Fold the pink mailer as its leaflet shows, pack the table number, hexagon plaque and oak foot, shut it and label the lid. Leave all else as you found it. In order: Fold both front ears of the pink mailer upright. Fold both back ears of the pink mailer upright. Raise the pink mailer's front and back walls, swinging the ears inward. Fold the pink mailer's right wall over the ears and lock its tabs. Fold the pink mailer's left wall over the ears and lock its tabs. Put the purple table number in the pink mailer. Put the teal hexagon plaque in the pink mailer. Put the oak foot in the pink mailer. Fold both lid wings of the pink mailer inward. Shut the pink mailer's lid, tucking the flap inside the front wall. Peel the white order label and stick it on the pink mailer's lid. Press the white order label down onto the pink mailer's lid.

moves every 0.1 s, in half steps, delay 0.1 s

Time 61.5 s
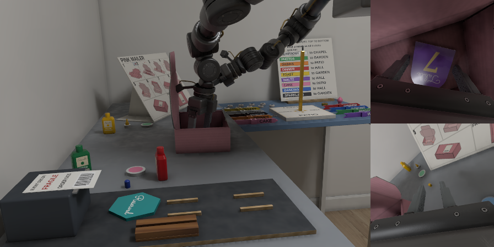C515 R514548562412547506525534591031e621494599 L508575500485598509552500586095e523479439

L509436497
L513444500
L511448493500502500506
L508464450501502498500
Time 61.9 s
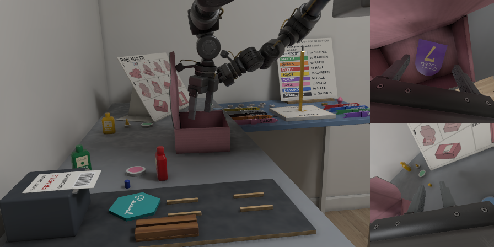C515 R514548562412547506525534591031e621494599 L509560499485598510552500586095e518469437

L505482405502502494500
L504490384504502493500e455496383
L503492379504504495500e464496377
L506492382504504495500e473496374
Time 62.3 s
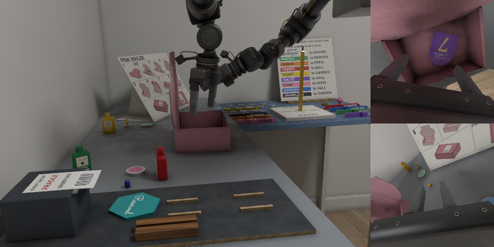C515 R514548562412547506525534591031e621494599 L511554483487599511553497585101e510467419

L507492385504502495500e482494372
L505492384503502497500e491492371
L504494382505502497500e502494368
L497494384505502497500
